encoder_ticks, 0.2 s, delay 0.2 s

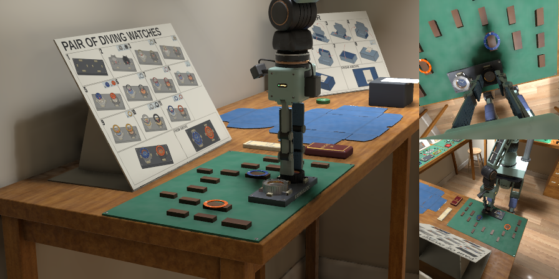R joints -22 35 -29 117 30 35 -22, 457 -15 52, 0 0 -100, -9 -100 0, 36. Torso joints 435. Base. Camera 89 1231 399, 39 -89 -23, -92 -39 -2
1794,2451,1715,3381,2388,2445,1794,36,435,0,0,2048

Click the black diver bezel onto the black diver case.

1785,2446,1706,3379,2377,2455,1806,35,434,0,0,2048
